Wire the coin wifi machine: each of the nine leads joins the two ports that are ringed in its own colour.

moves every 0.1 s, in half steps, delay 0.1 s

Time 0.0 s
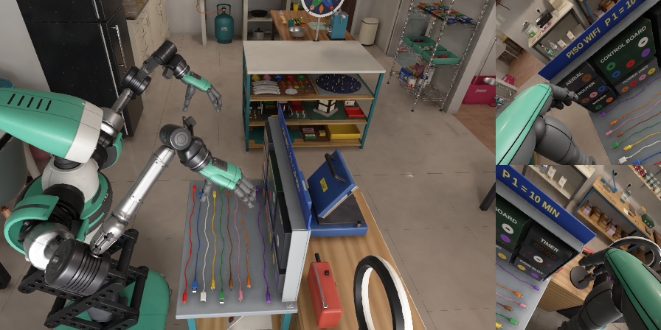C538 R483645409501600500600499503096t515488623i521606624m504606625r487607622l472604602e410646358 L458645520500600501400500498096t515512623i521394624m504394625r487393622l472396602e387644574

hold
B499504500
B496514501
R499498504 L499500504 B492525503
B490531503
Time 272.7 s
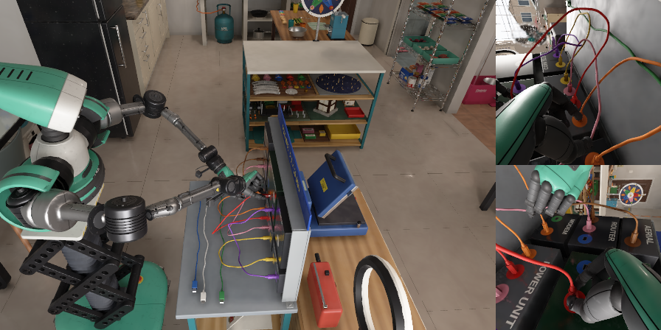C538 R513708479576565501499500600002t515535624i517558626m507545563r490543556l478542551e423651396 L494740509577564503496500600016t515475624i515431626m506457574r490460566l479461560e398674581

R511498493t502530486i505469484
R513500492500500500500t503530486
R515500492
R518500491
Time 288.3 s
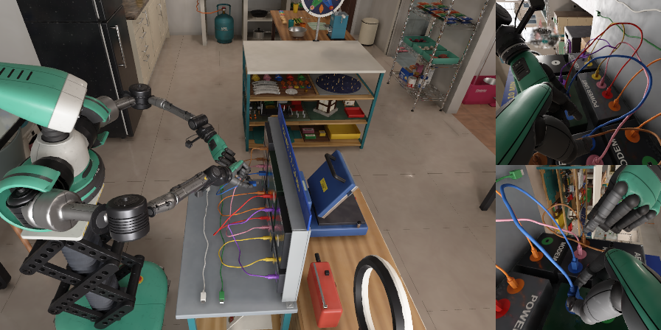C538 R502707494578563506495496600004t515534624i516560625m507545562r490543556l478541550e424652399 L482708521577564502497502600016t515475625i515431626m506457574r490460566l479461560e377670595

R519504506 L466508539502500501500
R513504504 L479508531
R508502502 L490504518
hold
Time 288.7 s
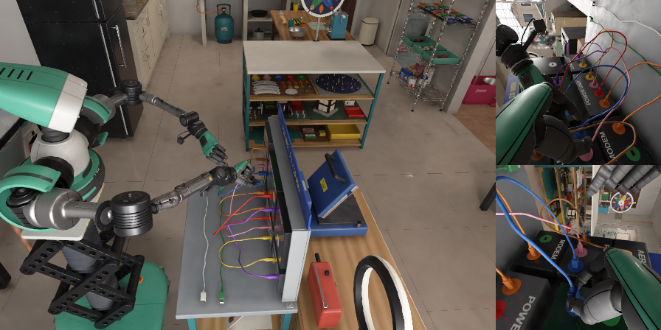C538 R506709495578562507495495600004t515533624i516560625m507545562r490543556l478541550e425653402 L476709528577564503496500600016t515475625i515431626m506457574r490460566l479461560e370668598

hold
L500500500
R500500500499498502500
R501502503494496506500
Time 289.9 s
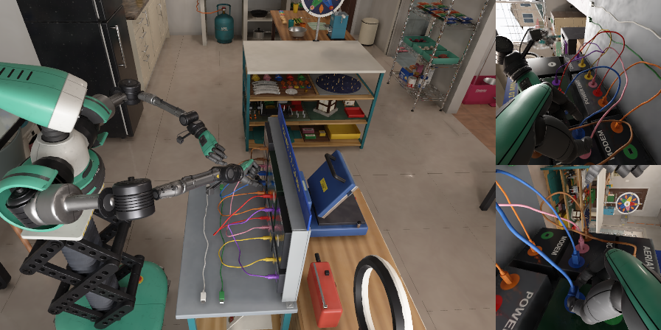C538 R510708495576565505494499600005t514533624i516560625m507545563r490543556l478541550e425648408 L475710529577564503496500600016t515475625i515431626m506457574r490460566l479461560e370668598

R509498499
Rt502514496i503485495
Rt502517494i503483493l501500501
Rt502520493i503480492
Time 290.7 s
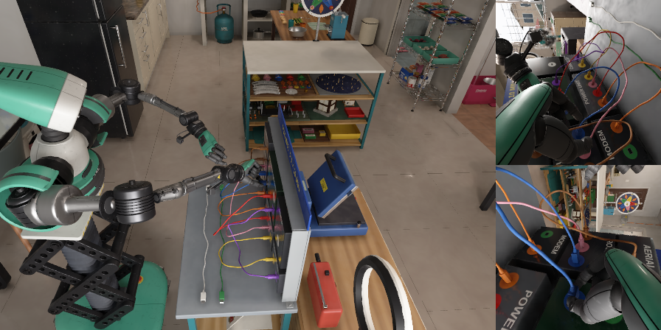C538 R511708495576565505494499600004t515534624i516560625m507545563r490543556l478541551e426650408 L475709529577564503496500600016t515475625i515431626m506457574r490460566l479461560e370668598

R508502501i507465481
R510502501t504535483
R511500499
R514500496
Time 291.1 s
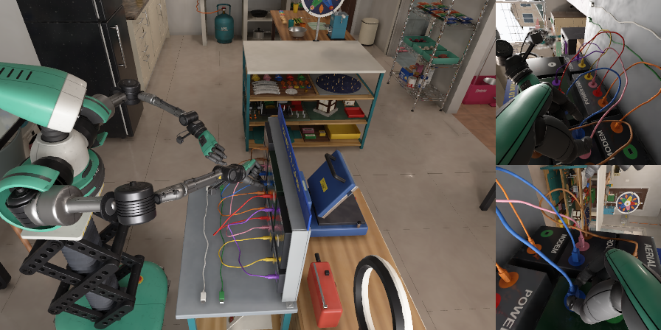C538 R512708496576565505494499600003t516534624i516559625m507545563r490543556l478541551e426651409 L475709529577564503496500600016t515475625i515431626m506457574r490460566l479461560e370668598

R516502495 L502500501
R518502495
R521502494
R521504494
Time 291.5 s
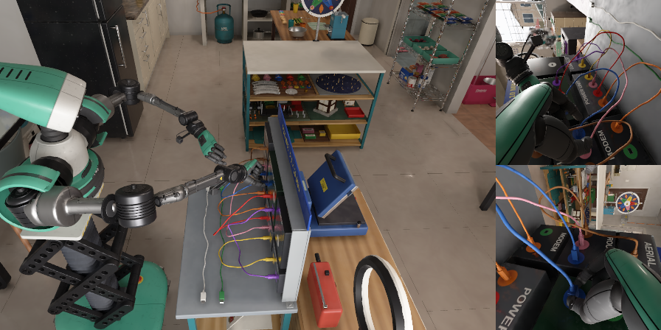C538 R514708495576565506494499600003t516535624i516560625m507545563r490543556l478541551e426654409 L475709529577564503496500600016t515475625i515431626m506457574r490460566l479461560e370668598

R521504494
R521504494
R521504494
hold
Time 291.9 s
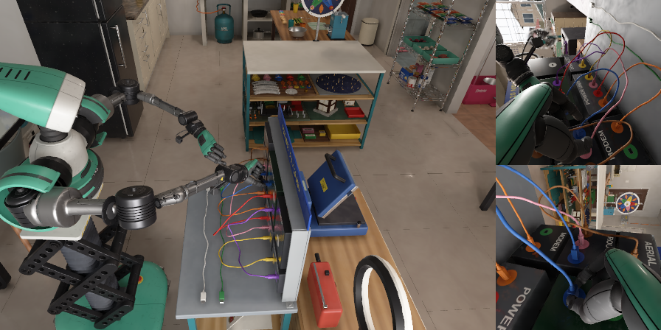C538 R514708495576565506493499600003t517535624i517560625m507545563r490543556l478541551e426655409 L475709529577564503496500600016t515475625i515431626m506457574r490460566l479461560e370668598

R521504494
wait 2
R509502497
R501500498500500500500t502527488i504472487
R500500500t501509497i501490497
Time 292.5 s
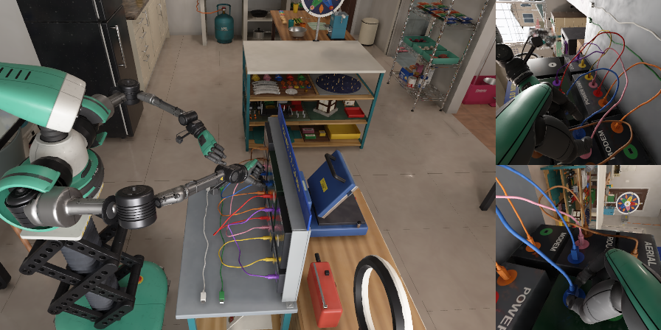C538 R513708495576565506493499600003t516535624i517560625m507545563r490543556l478541551e426654408 L475709529577564502496500600016t515475625i515431626m506457574r490460566l479461560e370668598

Rt501500500i500501500
R501500498t501499500i500501500
Rt500498500i500501500
R500500500t500498500i500501500
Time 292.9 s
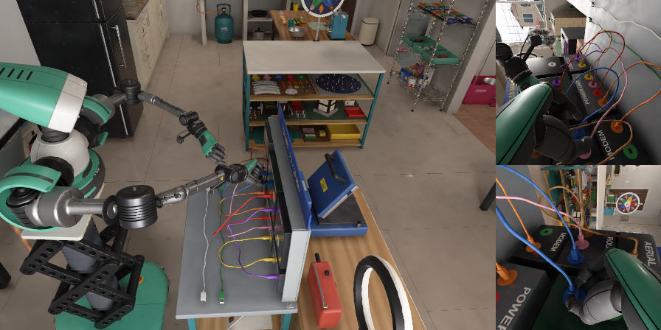C538 R513708495576565506493499600007t517532624i516563626m507545563r490543556l478541551e426654408 L475709529577564502496500600016t515475625i515431626m506457574r490460566l479461560e370668598

Rt500494500i500505500m500499502r500499501l500499501
Rt499493500i499507499m500499505r500499502l501498503
Rt499495500i499505499m499498507r500498506l500498505
Ri499502500m499499507r500499504
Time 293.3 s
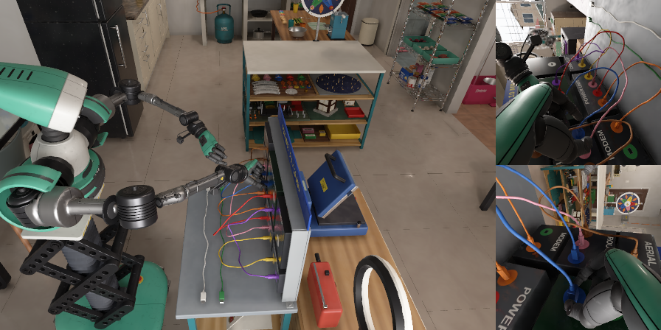C538 R513708495576565506493499600015t516526624i516569625m507544568r490542559l479539554e426654408 L475709529577564503496500600016t515475625i515431626m506457574r490460566l479461560e370668598

Rt499499500m499500506r500497504l500500502
Rr500498504l501500502
R498496499 L498502499500498500500t500498500i500502500
R484486499m500500501 L494510504500490500500t500493499i501506499l500500499
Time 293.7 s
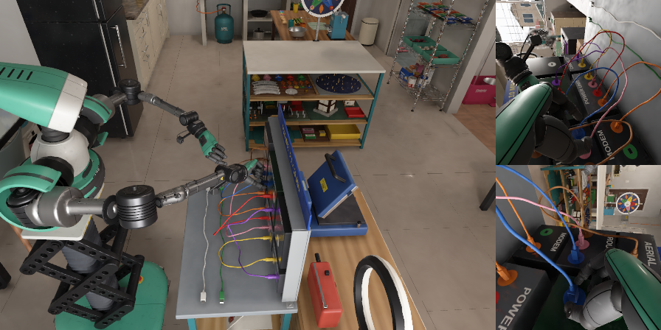C538 R513708495576565506493499600016t515525624i515569626m506543573r490539564l479539557e426653408 L475710529576564503496500600015t515474625i515432626m506457574r490460566l479461560e370668598

R470478494r500501501l500500502 L491518508502480501500t500499500i500502500l501500500
R459472489500506500500m500500501r500501501 L491520510502476501500
R452472484499512502500r500501501l500500502 L492520506501478498500
R450472479499516502500 L494520506500478500500
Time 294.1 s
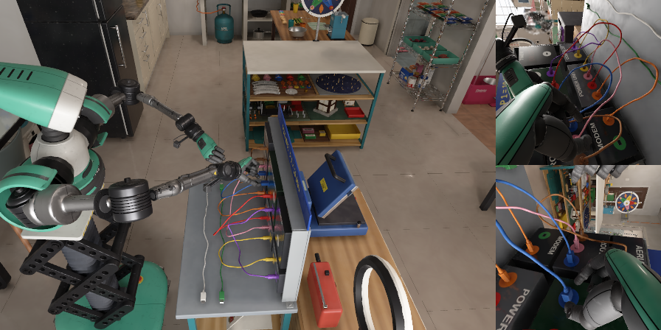C538 R506703493576565503497499600016t515525624i515569626m506543574r490540565l478539559e423642404 L474714531575564515481500598012t515473625i515434626m506457574r490460566l479461560e368669598

R452476455499524502500 L496522507500474500500
R455478431500532500500t500502500i500497500 L498526506500470500500
R462488416501538498500t500508499i500491498m500500499l500500499 L498528506500466500500
R469500414500540500500t500501501i500498500m500501500l501500500 L498524508501466498500e515516492
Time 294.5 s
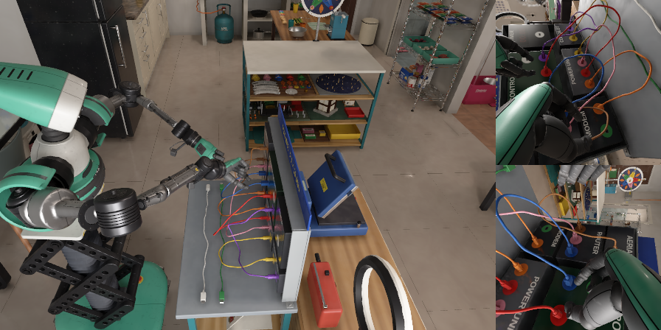C538 R496699480575565487518499598012t515527624i516566625m506543574r490540566l478539559e419644389 L473719533570565530461500592013t515473625i515434626m506457574r490460566l479461560e369672597

R475512416499540502500t500509498i501490497m500500499r500500499l500500499 L498524508501466498500
R478520419497538501500t500497501i500503501m500500501r500500501l500500501 L499524508500468500500
R479526422497538501500 L498526506500468500500
R479528424498538499500i499506501r500500501e487510475 L498524506500466500500
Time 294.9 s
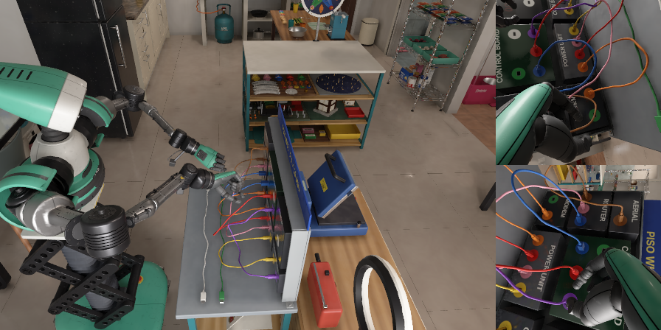C538 R491702462568565467545499589010t515529624i516564625m506543574r490540566l478539560e416647380 L472725535561565546440500580013t515473625i515434626m506457574r490460566l479461560e374677595

R481530424498540499500i499502500e490510480 L498526506500466500500
R482530427497540501500e492510485 L498526506501468498500
R481534429499540502500e494512487 L499524504503468499500
R481538429497538501500 L501526504502466501500
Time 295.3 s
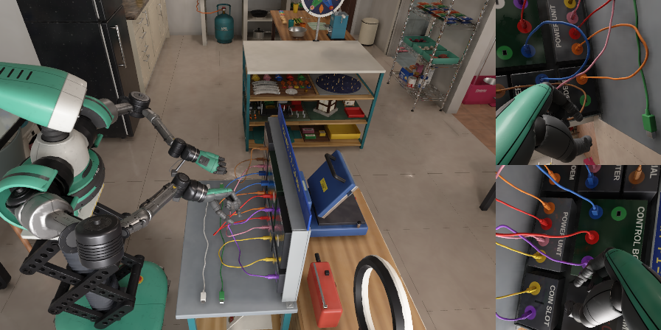C538 R487708445556565449568499573013t515527625i515566625m506543574r490540567l478539560e413650376 L472730537549564559422501563013t515473625i515434626m506457574r490460566l479461560e379683591

R482544431497538501500 L501528503500468500500
R484546434497538501500 L501528503500468500500
R485550436498538499500 L501528504500468500500
R485556436498538499500e506526502 L501526503500468500500
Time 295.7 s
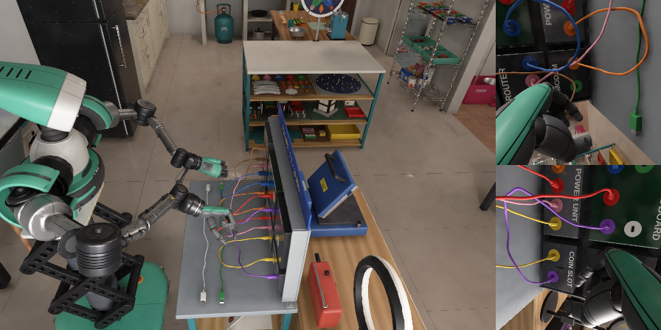C538 R483718430540565435586499552013t515527625i515566625m506543574r490540567l478539560e413655375 L471736538533565569410500543013t515473625i515434626m506457574r490460566l479461560e385690584

R486564441498538499500e510528509 L501528503500468500500e532528466
R487570443500538500500e511534512 L501530503502466501500
R490572448500538500500e511536516 L505526504502466501500
R488580452497536501500e512544521 L502532501500468500500
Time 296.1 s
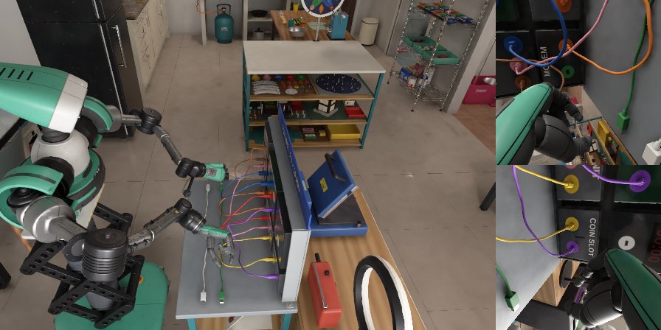C538 R480733417520565427597499526013t515527625i515566625m506543574r490540567l478539560e415662377 L471743539514565575402500519013t515473625i515434626m506457574r490460566l479461560e392696577

R492574461498530499500e512542523 L502530501500470500500
R493566470500524500500 L502532501500472500500
R495556484500516500500 L502532501500478500500
R498542493500510500500 L502526501500488500500
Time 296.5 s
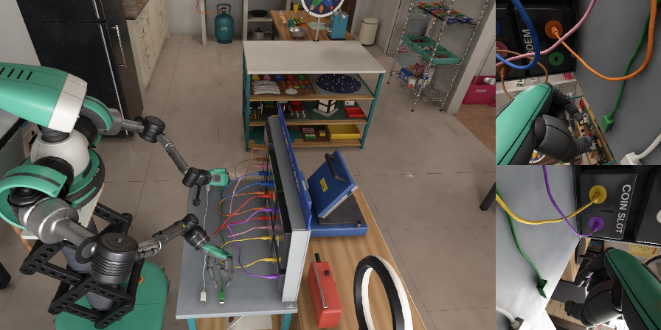C538 R478747411506565424600500508013t515527625i515566625m506543574r490540567l478539560e417670381 L471749539499565576400500499013t515473625i515434626m506457574r490460566l479461560e396700569

R501524498 L499516502
hold
L497500501501500498500
R498498499500500500500
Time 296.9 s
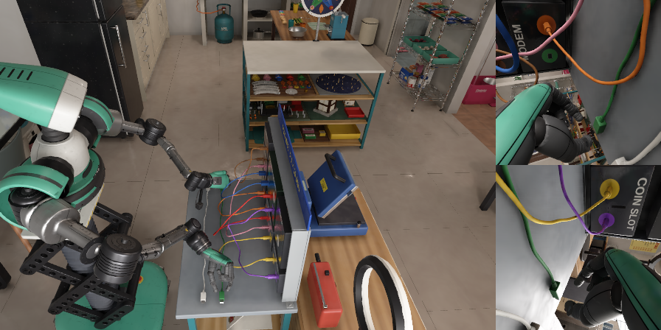C538 R478751411504564424600500506013t515527625i515566625m506543574r490540567l478539560e417672382 L471751540498565576400500497013t515473625i515434626m506457574r490460566l479461560e396701568

hold
R500500500 L500502500
R499508502 L501508498
R497518501 L501518498499500502500
R498526499 L500524500
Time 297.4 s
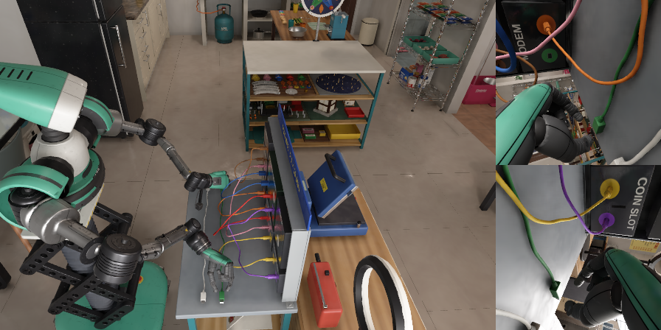C538 R478752411504564424600500505013t515527625i515566625m506543574r490540567l478539560e417673383 L471753539498565576400500497013t515473625i515434626m506457574r490460566l479461560e396702567

R498528499 L500526500
R500524500 L500522500
R500518500t500505499i500498500 L500518500t500497500i500503500
R500512500t500507499i500496500e504502508 L500512500t500495500i500506500
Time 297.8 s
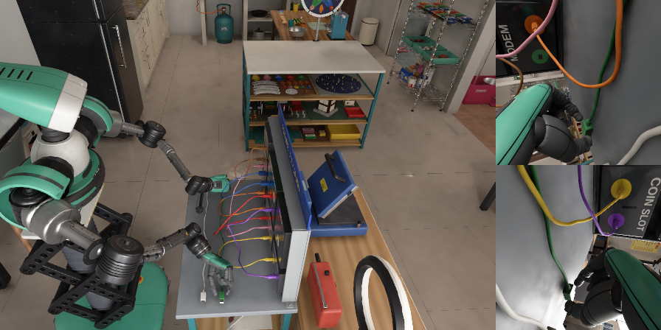C538 R478757410504564424600500505013t515527625i515566625m506543574r490540567l478539560e418676384 L471758539497565576400499497013t515473625i515434626m506457574r490460566l479461560e395704566

R500506500t500506500i500496500 L500506500t500495500
R500502500t500504500i500495500 L498504499t500494500i501507500
Rt500504500i500495500 Lt500495500i501508500
Rt501505500i501494500 Lt500494499i501509499
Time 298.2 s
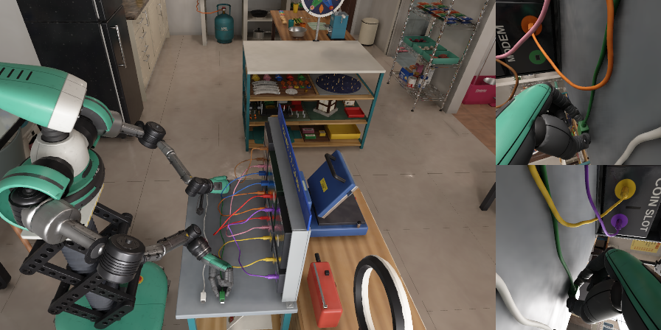C538 R478758411504564424600500505006t515533625i515563626m506543574r490540567l478539560e418676385 L471759539498565576400500497006t515468625i515437627m506457574r490460566l479461560e395704566

R498504499500500500500t501504499i501495499r500500499l501500499 Lt500496499i501508498
Rt501510497i502488496m500500497r500500497l501500497 Lt501490497i502514495m500500498r500500498l500499498
Rt502516494i503483493 Lt502484494i504520492m500500497r500500497l500500497
Rt502516494i503482493m500500497r500500497l501500497 Lt502482494i504521492m500500497
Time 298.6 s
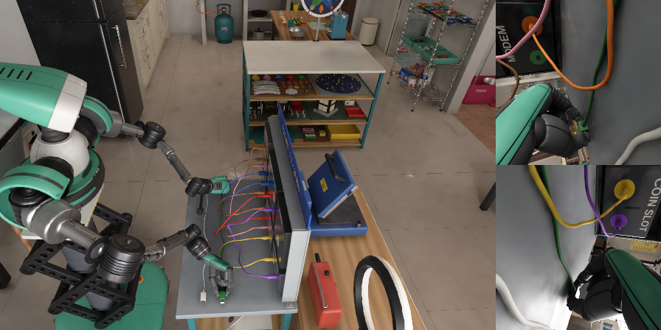C538 R478758411505564424600499506004t515534624i515562626m506544573r490540565l479539558e418676385 L471759539498565576400500497003t515466625i515439627m506457573r490460565l479461558e395704566

Rt502517494i503481493m500500497r500500497l501500497 Lt502482494i504521492m500500497r500500497l501500497
R496500499t503520493i504478492m500500497r500500497 L496502501t503479492i504524490m500500497r500500497
R487484500t503526489i505472488m500500497r500500497l500500498 L487486500t503473489i505530486m500500497l501499498
R475466500500500500500t503527488i505472487m500500497r500500497l500500498 L477470499500502500500t504472488i506531485m500500497r500500497l500500498
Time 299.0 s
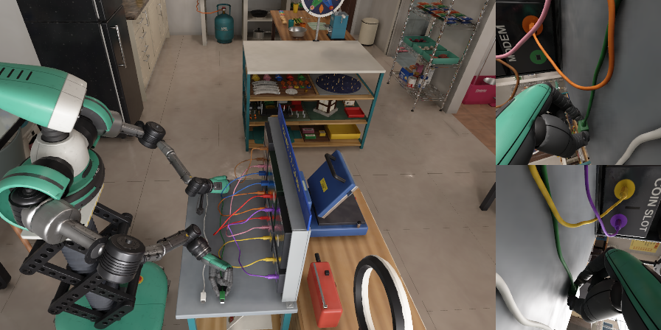C538 R477758411505564424600499506003t515535624i516561626m506544569r490540561l480539555e418676384 L471759539498565576400500497003t515466624i516440626m506456569r490460561l479461555e395704566

R450456505500492500500t503521492i503479492m500500497l500500498 L471466499501514498500t503475490i505528488m500500497l500500498
R427454510500484500500t503517494i502482493m500500497r500501497l500501498e480470460 L465474499500526500500t502483494i503520493m500500497r500499497l500500498
R418448526500478500500t504520493i502479492m500500497e481466462 L461480498500534500500t502485495i503517494m500500497l500499498
R426438541500472500500t504523491i503477490m500500497l500501499e485468474 L461482496500536500500t502486496i503516495
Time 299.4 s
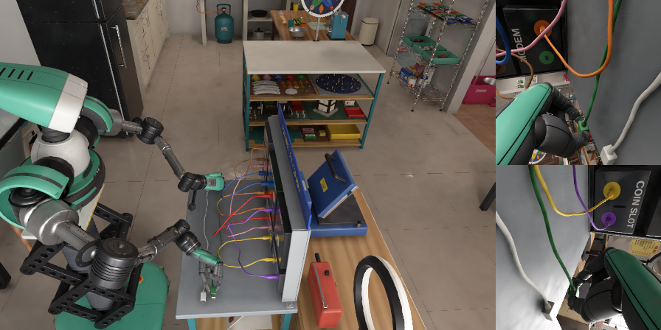C538 R466749412511565424599499514003t514535624i517561626m506544566r491540558l479540552e414669376 L465752539508565576401501510003t515466624i515440626m507456565r491460558l479460553e389700576

R444432555499468502500t504525490i503474489m500501498r499501499l500501499e492466485 L466484495500536500500t502484495i503517494m500499498r499499499l500499499
R461426567499468502500t504528488i501472487e501462496 L473484493498538499500t502481493i503520492l500499499
R474424574500466500500t508526488i496472486m500501499r499501499l500501499 L488484492498538499500t502485495i502516494r499499499
R481426578500464500500t511526489r500502499 L505484491498538499500t503484495i503517494r500499499
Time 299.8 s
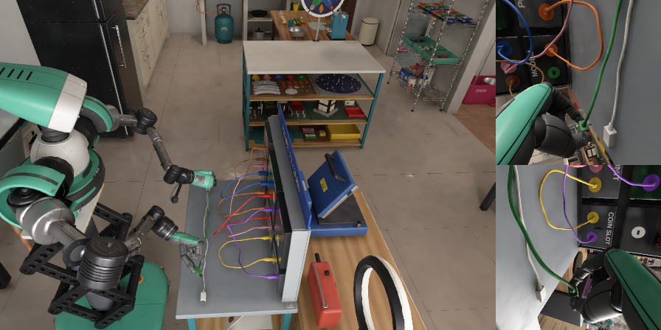C538 R455734425528565429593499536001t510537623i519560626m506545563r490541557l478541551e413662374 L459749537529565570407502537004t515467625i515440626m507455563r490459557l478459551e381694585

R488428580500464500500t512527488i503472487 L519488494500538500500t502485495i502515495l500499500
R495432580500462500500e510462520 L525492495500538500500t502483494i503517494r500499499
R501436582500462500500t508521492i502480492e510462520 L528494499498538499500t502480493i503520492
R502440583499462502500t504518494i503484494e509462518 L529494501498538499500t503478492i504523491
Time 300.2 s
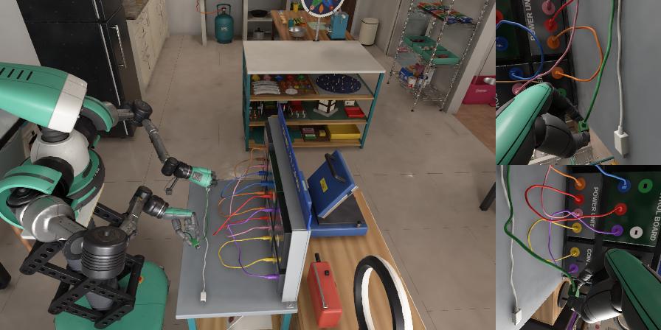C538 R453719442547564439580499560003t518535624i516560625m506545562r490543556l478542551e415655378 L464746535548564560421502561004t515466624i515440626m507455563r490458556l478458551e377688590

R511442582502462501500t500515495i502487496e506466521 L528496503498538499500t503475491i505525490
R518446581502462501500t499518494i502483494e505470516 L528498503498538499500t503473489i505527488
R526448580502462501500t499521492i503480492e503470516 L528496503498538499500t504470487i506530486
R535452581502462501500t500523491i504477491 L528496503498538499500
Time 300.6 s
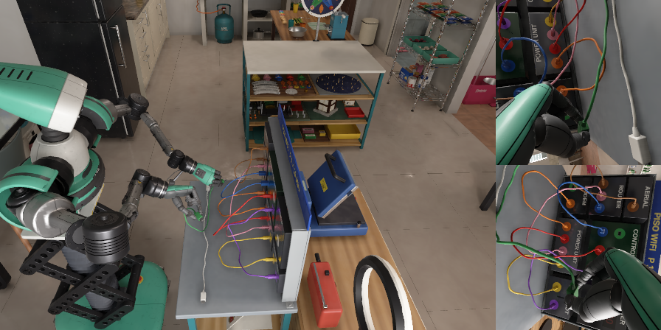C538 R456708460561565454560500580004t519535625i515561626m506545562r490543556l478542551e417648382 L470746535563564544441503581003t515466624i516440626m507455563r490457556l478458551e374682593

R546456578502462501500t501526489i505475489 L530498504498538499500
R555462577502462501500t501528488i505472488 L530502504498538499500t504471488
R565466572502462501500 L533498502498538499500
R574470564502462501500e508488521 L535498503498538499500e515482501
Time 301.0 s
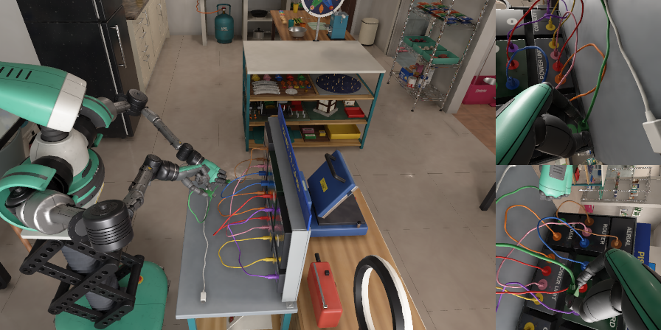C538 R466698478571565473536500593003t518535624i516561626m506545562r490543556l478542551e418644387 L477746535573564524466503594003t515466624i515440626m507455563r490457556l478458551e376678594

R585474555503464499500i505472487e507488523 L537498502496538499500t503474489i505528488e553448486
R592482547503466499500e510492528 L543496504497538497500t503476490i505526489e570430479
R596490534502468501500 L559488513501532496500t503479492i504523491r500499500e573436469
R596496521502470501500 L561498512502520501500t502481493i503521492
